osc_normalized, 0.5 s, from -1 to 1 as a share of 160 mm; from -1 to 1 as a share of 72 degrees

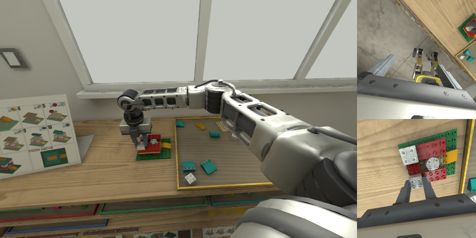R 509 -110 75, 0 0 -100, -48 -88 0, 31. L 336 221 397, 0 0 -100, 0 -100 0, 110. Base. Head -33 35. Camera 112 -48 461, 69 -45 -57, -54 -84 0

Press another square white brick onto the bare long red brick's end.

[-0.001, -0.001, 0.075, 0.000, 0.000, 0.000, 0.99, 0.000, 0.000, 0.000, 0.000, 0.000, 0.000, -1.00, 0.000, 0.000, 0.000, 0.000, 0.000]
